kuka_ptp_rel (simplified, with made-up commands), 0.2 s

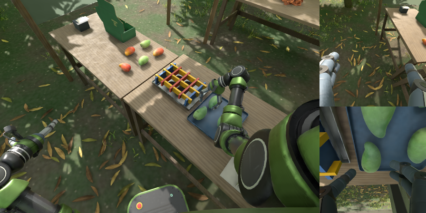R joints 37 27 72 47 -103 125, 521 -432 104, -24 34 -91, -81 -59 0, 66, tips 0 -42 145, 12 41 147, -12 41 146. L joints 41 -10 140 56 -91 69, 471 384 298, 77 28 -57, 34 -94 0, 126, tips 0 75 145, 12 -74 147, -12 -74 147. Torso joints 719. Base. Head -16 57. Camera 101 -20 862, 53 -15 -84, -27 -96 0

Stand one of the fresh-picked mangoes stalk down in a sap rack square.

R: PTP_REL {A1 -0.02, A2 0.09, A3 -0.21, A4 0.03, A5 -0.13, A6 -0.10}
R: GRIP(66.4)
